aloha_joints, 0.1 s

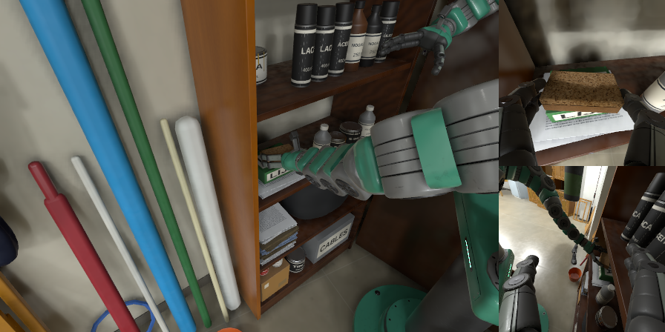R joints 51 -3 6 35 53 30 -54, 386 -158 749, 41 86 -30, 91 -36 22, 126, tips 0 -75 146, 12 74 147, -12 74 147. L joints -2 11 29 34 -50 -8 55, 669 41 473, 68 -59 -43, -66 -75 -1, 106, tips 0 62 146, 12 -60 147, -12 -60 147. Camera 433 683 950, 38 -70 -61, -89 -46 -4
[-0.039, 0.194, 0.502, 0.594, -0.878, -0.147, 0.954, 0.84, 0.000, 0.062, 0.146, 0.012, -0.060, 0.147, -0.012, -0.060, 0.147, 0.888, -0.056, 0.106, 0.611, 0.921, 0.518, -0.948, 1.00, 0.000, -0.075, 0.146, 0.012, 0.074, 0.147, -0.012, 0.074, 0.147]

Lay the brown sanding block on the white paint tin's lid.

[0.064, 0.152, 0.523, 0.602, -0.900, -0.068, 0.942, 0.72, 0.000, 0.052, 0.148, 0.012, -0.050, 0.148, -0.012, -0.050, 0.148, 0.889, -0.057, 0.106, 0.611, 0.921, 0.518, -0.948, 1.00, 0.000, -0.075, 0.146, 0.012, 0.074, 0.147, -0.012, 0.074, 0.147]
